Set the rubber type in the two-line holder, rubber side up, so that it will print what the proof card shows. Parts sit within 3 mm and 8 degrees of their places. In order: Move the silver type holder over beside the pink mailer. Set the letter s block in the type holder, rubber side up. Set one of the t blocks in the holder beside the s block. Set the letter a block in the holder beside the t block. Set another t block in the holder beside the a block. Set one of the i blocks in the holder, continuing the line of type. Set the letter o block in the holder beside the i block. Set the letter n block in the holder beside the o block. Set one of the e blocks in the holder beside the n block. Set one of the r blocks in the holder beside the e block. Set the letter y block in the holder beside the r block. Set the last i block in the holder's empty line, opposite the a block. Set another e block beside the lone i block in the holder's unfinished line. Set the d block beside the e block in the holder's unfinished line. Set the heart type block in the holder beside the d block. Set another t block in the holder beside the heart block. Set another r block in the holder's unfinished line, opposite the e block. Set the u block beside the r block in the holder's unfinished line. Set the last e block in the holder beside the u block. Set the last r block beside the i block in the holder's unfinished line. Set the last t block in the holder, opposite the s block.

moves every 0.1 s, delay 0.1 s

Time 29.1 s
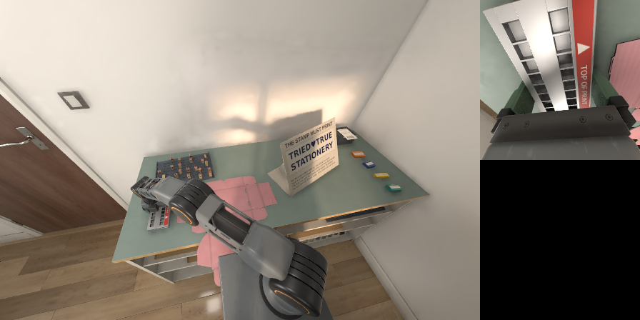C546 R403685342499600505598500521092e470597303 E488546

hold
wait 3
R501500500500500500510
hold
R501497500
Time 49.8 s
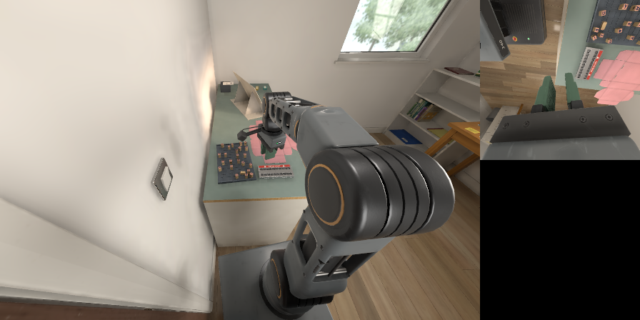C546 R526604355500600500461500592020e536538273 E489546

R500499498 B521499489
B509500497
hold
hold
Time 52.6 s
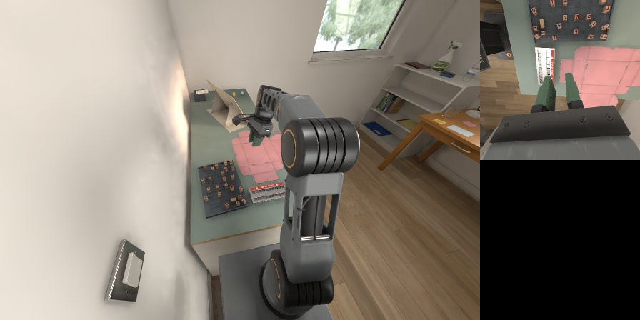C546 R513611384477597492456496590020e532549307 E489546

R492504517500499504500
R497501508
R499500502500500501500
hold
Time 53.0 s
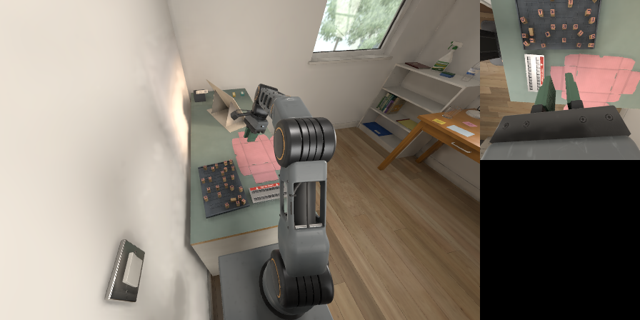C546 R510612390472596492455495589020e532552312 E489546

hold
R497500498500500499500
R493502496500501498500
R486510492501502496500
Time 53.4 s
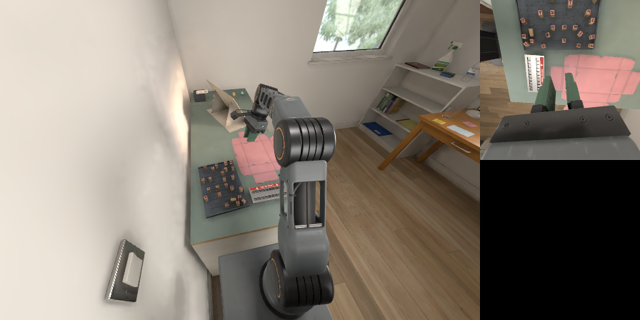C546 R509613390473596491455495589020e531552311 E489546

R480521489501503495500
R475537487501504494500
R471552486501505493500
R471561485501505492500
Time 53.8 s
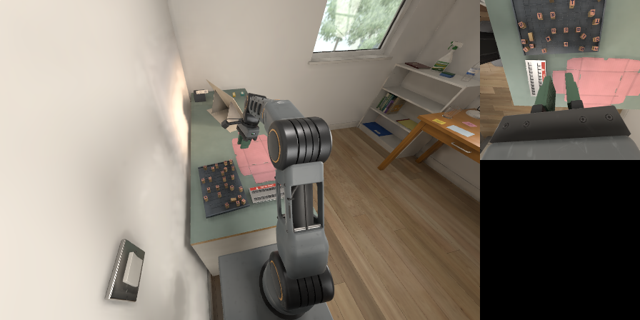C546 R500625385480598494459497591020e526551310 E489546

R471566484502505492500
R471567484502505492500
R471567484502505493500
R474560486502504494500
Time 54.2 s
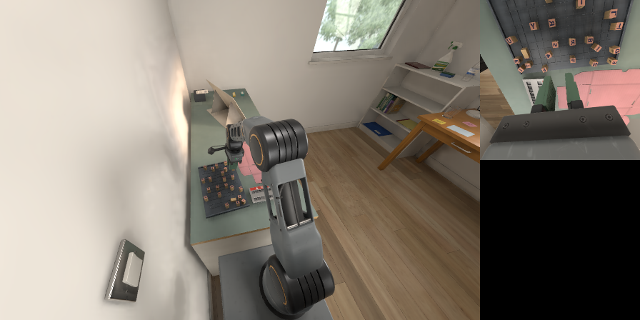C546 R487654377492600497466500594020e515558315 E489546

R479551488502503495500
R485537491501503496500
R490522495
R496509498501501499500
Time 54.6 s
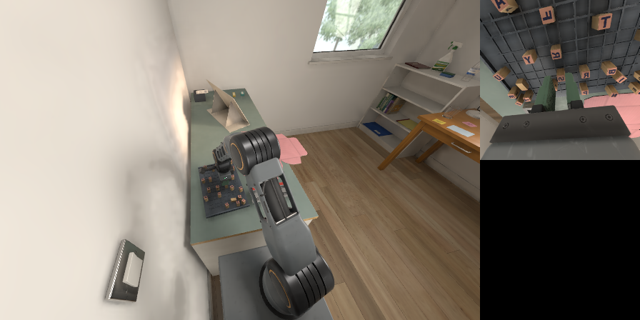C546 R479673373499600500471500596020e509565319 E489546

R499502499
hold
hold
R501501502499499500500
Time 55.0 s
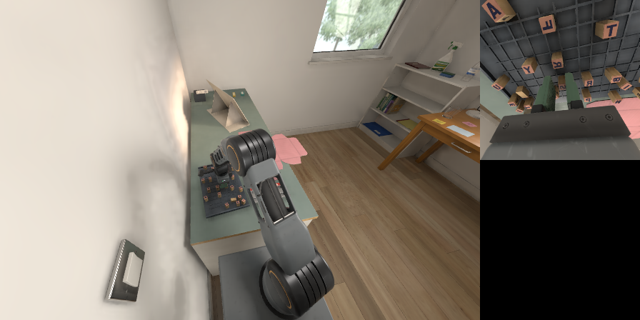C546 R478675372500600501471500596020e507566320 E489546

R501503502
R501506502
R500508501
R500510500
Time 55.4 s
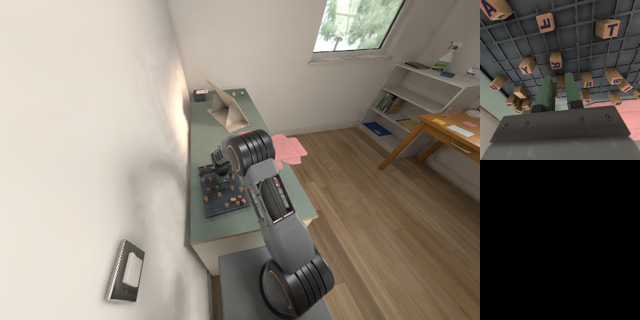C546 R478677373500600500471500596020e507568321 E489546

R500509500500500500488
R500505500
hold
hold
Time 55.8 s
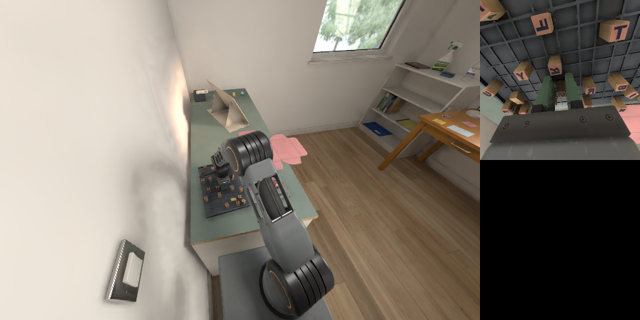C546 R478680373500600500471500596020e506570322 E489546

hold
hold
R500499500
R500494500
R500488500
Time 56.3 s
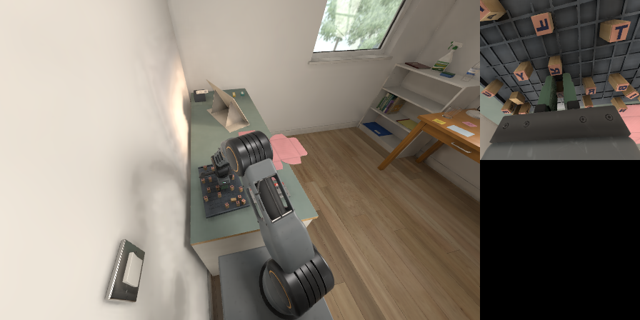C546 R478680373500600500471500596014e506569322 E489546

R500480500
R501475500500501500500
R505481499500505500500
R512489498500512500500
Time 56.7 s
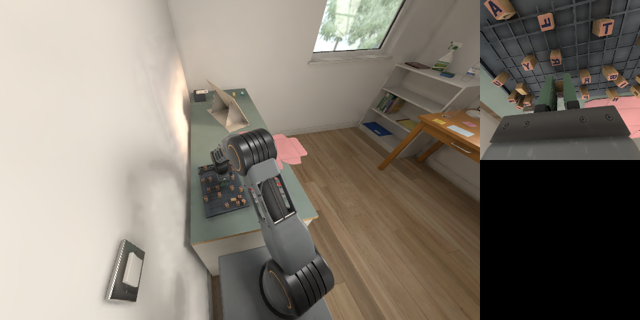C546 R478671373500600500472500596014e509564318 E489546

R523493498500524500500
R533493497500536500500
R541496495500545500500
R546499494500550500500
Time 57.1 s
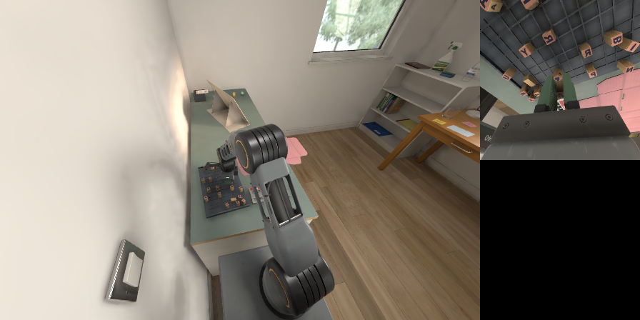C546 R490668372500600500514500599014e516559316 E489546

R549500494500552500500
R548500494500552500500
R548500494499553500500
R548500494499553500500
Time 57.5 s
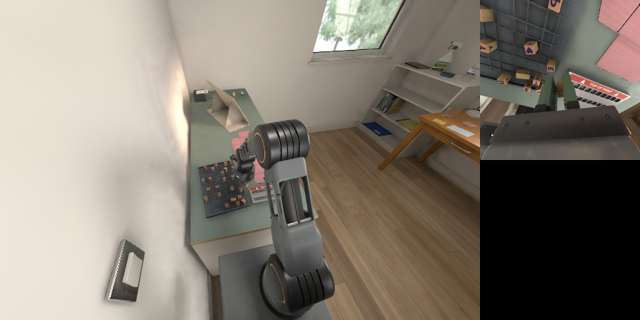C546 R511668369499600500581500559014e526555315 E489546

R548500494500552499500
R548500494500552499500
R548500494500553500500
R548500494500553500500
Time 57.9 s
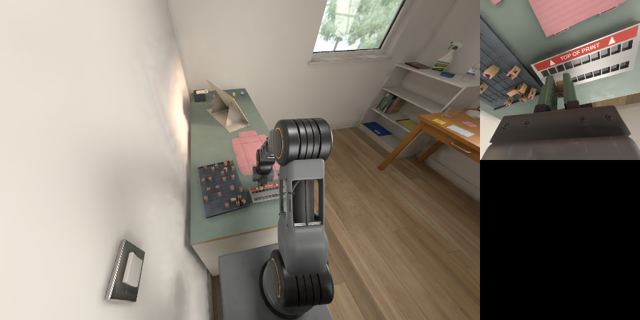C546 R532668367500600500599500483014e536553313 E489546

R548502494500552500500
R548505494500552499500
R543506494499547499500
R536506495500540500500
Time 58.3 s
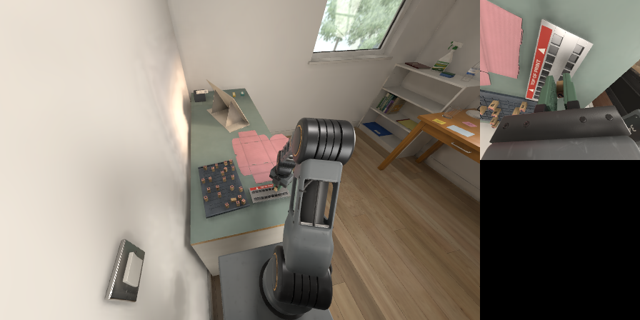C546 R551669365500600500564500423014e543553313 E489546

R526505497500529500500
R516503499500517500500
R507501500500508499500
hold
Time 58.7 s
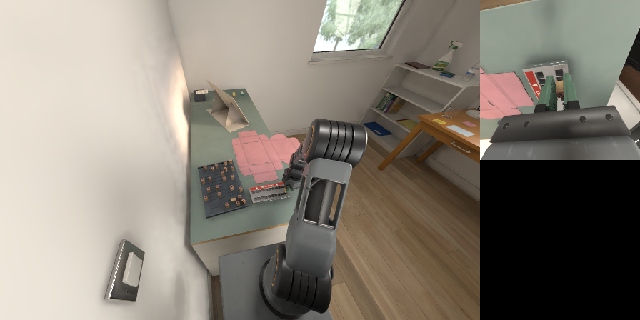C546 R563671364500600500523500403014e550555314 E489546

hold
R500500500
hold
R500502501
R501504502
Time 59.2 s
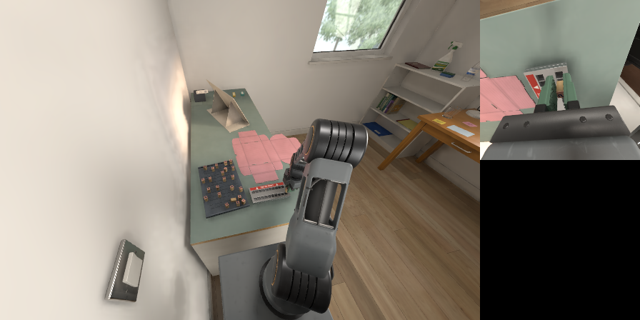C546 R563671364500600500522500402014e549555314 E489546

R502506503
R501508501
R500509500
R500508500
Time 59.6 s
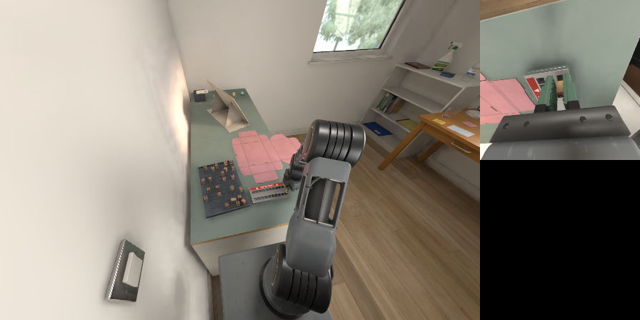C546 R564674364500600500522500403014e550557316 E489546

R500508500
R500508500
R500507501
R500507500
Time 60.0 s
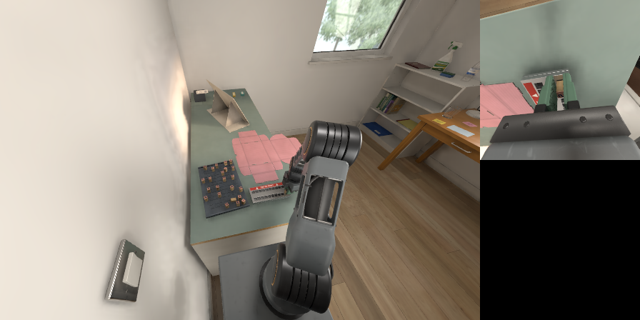C546 R564678365500600500522500403014e551559318 E489546

R500507499
R500504499
hold
hold
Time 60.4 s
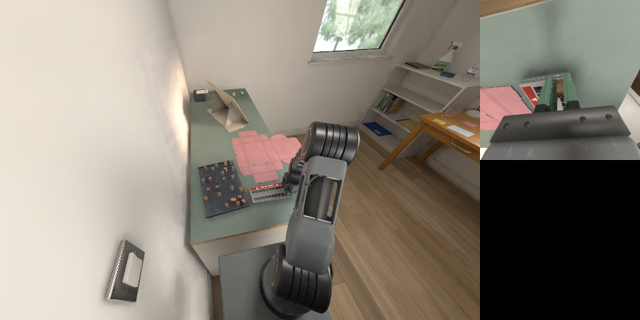C546 R564680365500600500522500402014e551560319 E489546

R500500500500500500510
R500500500500500500507
hold
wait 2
R500500500
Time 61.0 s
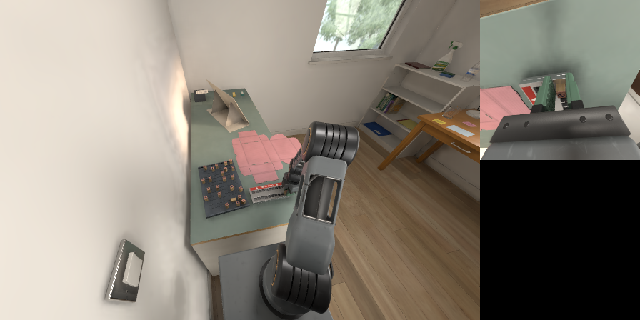C546 R564680365500600500522500402021e551560319 E489546

R500495500
R500485500
R496482501500498500500
R489487502500495500500
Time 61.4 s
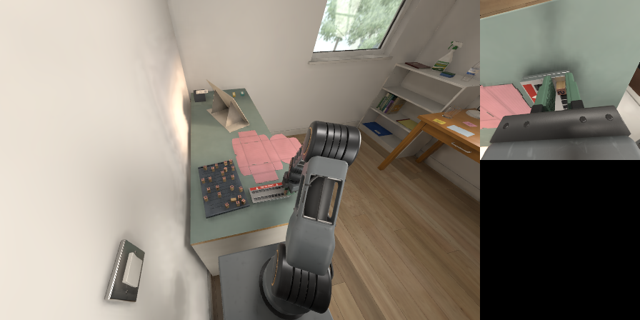C546 R563676365500600500522500403021e550557316 E489546

R476492504500490500500
R460493507500483500500
R446495509499476500500
R438498511499472500500
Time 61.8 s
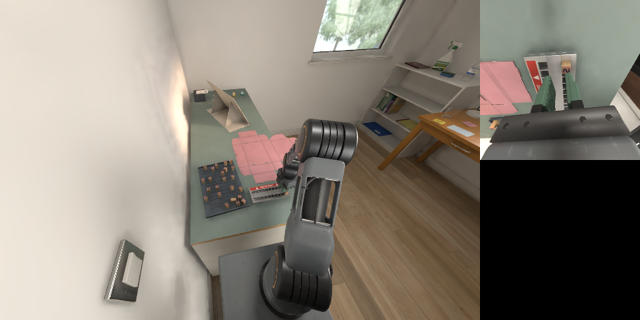C546 R550672367500600500542500409021e541555316 E489546

R434500512500470501500
R433500512500469501500
R431500512500469500500
R430500513500469500500
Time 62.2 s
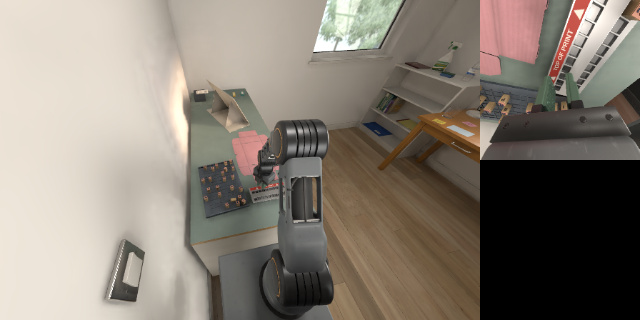C546 R521672371500600500577500437021e527558318 E489546

R432501512500469501500
R433501512500469501500
R432502512500469501500
R430504512500469501500
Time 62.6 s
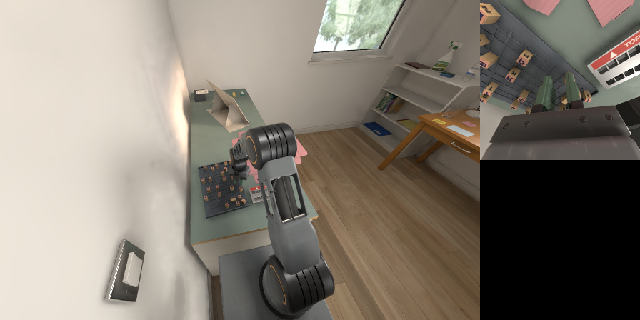C546 R492672376501600500598499479021e512565321 E489546

R435506512500471501500
R442507510500474501500
R455507508500479501500
R471505506500487500500
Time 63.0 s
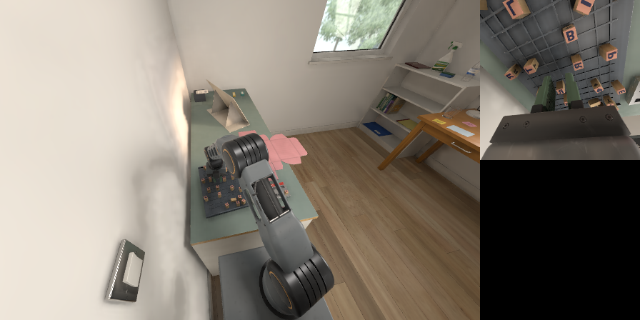C546 R465674380500600499598500520021e500576323 E489546

R485502504501493500500
R494501502
hold
hold
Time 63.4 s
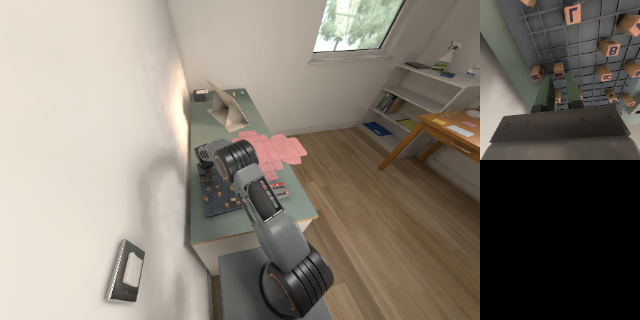C546 R459675381500600500596500529021e498578323 E489546

hold
R501505501
R501511502500499500500
R501512502
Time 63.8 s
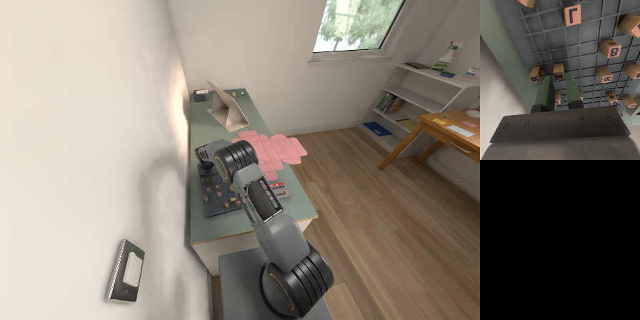C546 R459678382500600500595500530021e498580324 E489546

R500509501500500501488
R500505500
hold
hold
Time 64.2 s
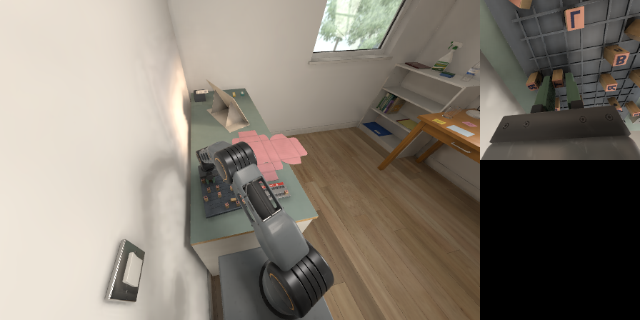C546 R459680382499600500595501530021e497581325 E489546

hold
hold
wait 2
R500499500
R500494500
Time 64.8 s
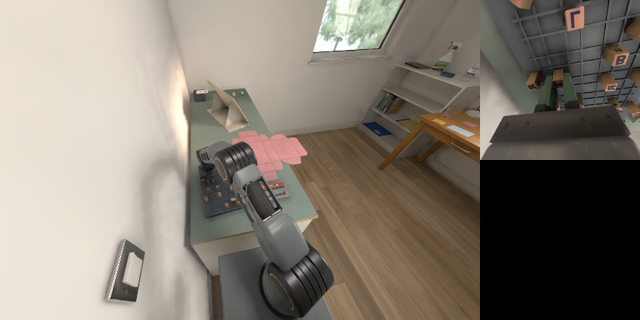C546 R459680382499600500595500530014e497581325 E489546

R500488499
R500480499
R501476500
R506482499500503499500
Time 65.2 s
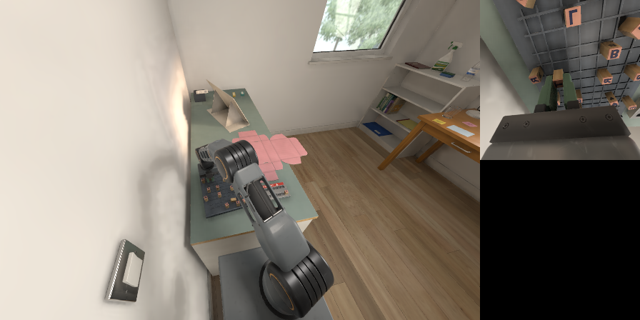C546 R459675382499600500595501530014e498578323 E489546

R514490497499507499500
R527493494499513500500
R540493492500520501500
R552495489500526500500
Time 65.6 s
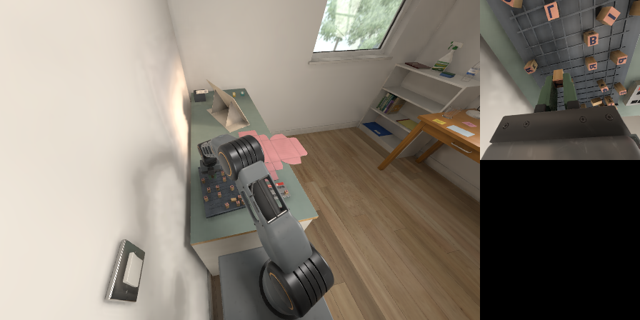C546 R466669380500600500598500519014e503572321 E489546

R559498487500530499500
R561500487500531499500
R563500486500531500500
R562500486500531500500
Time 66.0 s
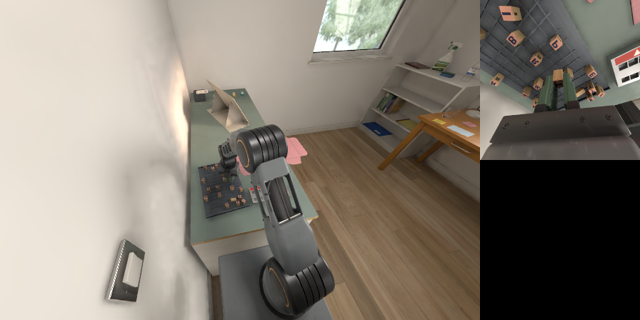C546 R493668375500600500596500470014e518559317 E489546

R562500486500531500500
R563500486499532499500
R563501486499532499500
R563503487500531499500
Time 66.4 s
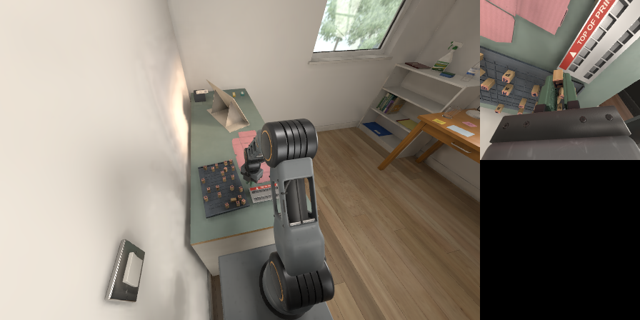C546 R517668370499600500575501434014e528555315 E489546

R561505487500530500500
R556506488500528500500
R546506490500523499500
R532504494500516499500
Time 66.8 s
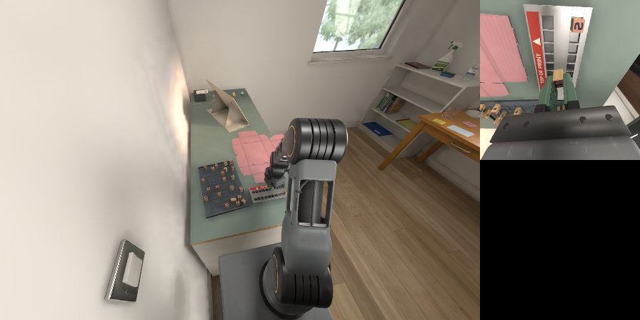C546 R543670364499600500538501408014e540553313 E489546

R519503497500509499500
R509502499500504499500
hold
hold
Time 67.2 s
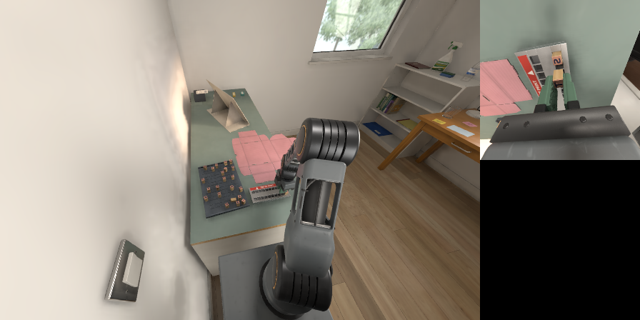C546 R553671362500600500522500402014e545553313 E489546

hold
hold
R500505499
R500511499
R500512500
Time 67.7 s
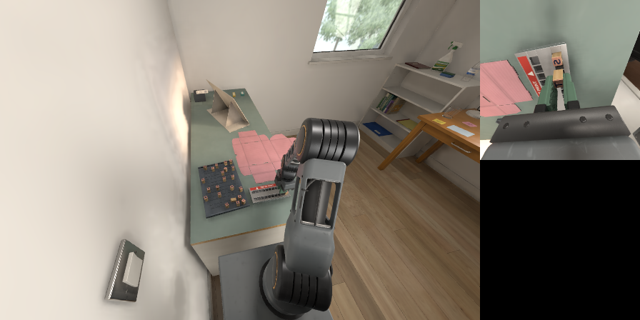C546 R553673362500600500522500402014e545555315 E489546

R500510500
R500509500
R500508500
R500507500
